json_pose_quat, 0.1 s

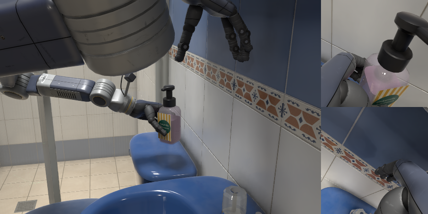R 544 -59 1120, 0 0 -100, 100 0 0, 96, tips 15 -12 123, 21 106 124, 4 106 125, -13 107 122, -28 104 102. L 547 272 845, 52 -59 -61, -76 -65 -2, 51, tips 15 -13 124, 21 -79 125, 4 -80 125, -13 -79 122, -28 -75 109. Camera 328 -635 1203, 19 94 -29, 98 -20 0
{"right": {"position": [0.544, -0.059, 1.120], "rotation": [0.001, -0.707, -0.707, 0.001], "gripper": 0.096, "thumb": [0.015, -0.012, 0.123], "index": [0.021, 0.106, 0.124], "middle": [0.004, 0.106, 0.125], "ring": [-0.013, 0.107, 0.122], "little": [-0.028, 0.104, 0.102]}, "left": {"position": [0.547, 0.272, 0.845], "rotation": [0.177, 0.813, -0.379, 0.405], "gripper": 0.051, "thumb": [0.015, -0.013, 0.124], "index": [0.021, -0.079, 0.125], "middle": [0.004, -0.080, 0.125], "ring": [-0.013, -0.079, 0.122], "little": [-0.028, -0.075, 0.109]}}

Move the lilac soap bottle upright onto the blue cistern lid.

{"right": {"rotation": [0.001, -0.707, -0.707, 0.000]}, "left": {"position": [0.547, 0.321, 0.830], "rotation": [0.175, 0.819, -0.371, 0.402], "gripper": 0.036, "thumb": [0.016, -0.045, 0.116], "index": [0.021, -0.061, 0.122], "middle": [0.004, -0.069, 0.123], "ring": [-0.013, -0.074, 0.121]}}
